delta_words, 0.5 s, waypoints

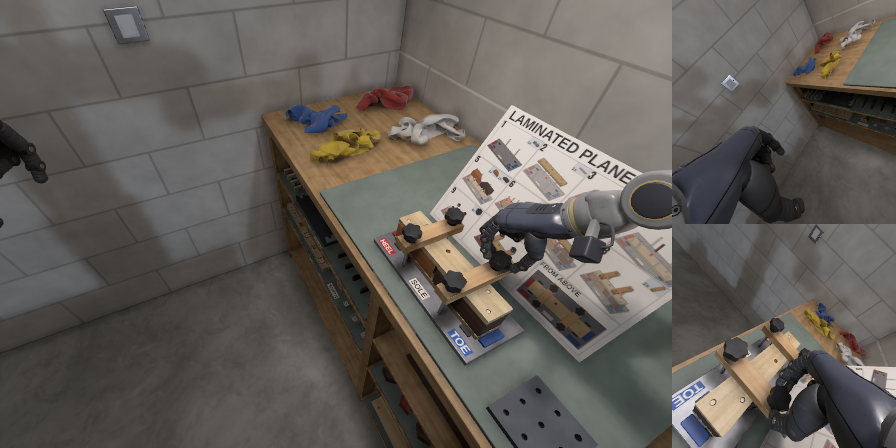R 293 447 349, 0 100 0, -65 0 76, 31, tips 15 21 124, 24 66 125, 6 68 125, -10 40 66, -21 40 59. L -382 249 289, 0 100 0, 0 0 -100, 44, tips 15 -6 124, 15 -87 125, 6 -44 74, -10 -40 66, -21 -39 59. Base. Head 0 46. Camera 591, 0 72 69, 100 0 0

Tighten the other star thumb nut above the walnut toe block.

R right 1 cw 32 close 23t506546480i497474490m498472488r500500495l501501496 L tipaway 0i500500500m500500500r500500500l500500500 B500500500
